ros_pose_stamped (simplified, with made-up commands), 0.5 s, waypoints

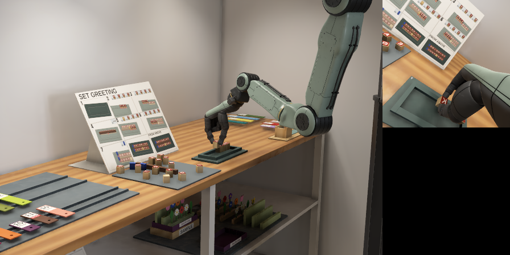R 430 -428 911, -1 0 -100, 79 -61 0, 6, tips 19 38 149, 21 73 150, 8 53 78, -14 50 69. Base. Camera 586 1801 1419, -3 -98 -20, -100 2 1
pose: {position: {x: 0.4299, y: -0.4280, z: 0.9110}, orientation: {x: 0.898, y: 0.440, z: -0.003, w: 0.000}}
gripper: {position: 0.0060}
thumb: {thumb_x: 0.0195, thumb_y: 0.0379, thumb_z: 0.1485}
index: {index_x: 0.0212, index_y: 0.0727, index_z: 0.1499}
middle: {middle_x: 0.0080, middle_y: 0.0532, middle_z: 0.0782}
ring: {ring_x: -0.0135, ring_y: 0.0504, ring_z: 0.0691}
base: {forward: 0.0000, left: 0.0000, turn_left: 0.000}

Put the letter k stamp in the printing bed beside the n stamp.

pose: {position: {x: 0.4301, y: -0.4315, z: 0.8913}, orientation: {x: 0.898, y: 0.439, z: -0.005, w: 0.002}}
gripper: {position: 0.0000}
thumb: {thumb_x: 0.0203, thumb_y: 0.0436, thumb_z: 0.1468}
index: {index_x: 0.0222, index_y: 0.0687, index_z: 0.1489}
middle: {middle_x: 0.0079, middle_y: 0.0531, middle_z: 0.0781}
ring: {ring_x: -0.0135, ring_y: 0.0504, ring_z: 0.0690}
base: {forward: 0.0001, left: 0.0000, turn_left: -0.001}
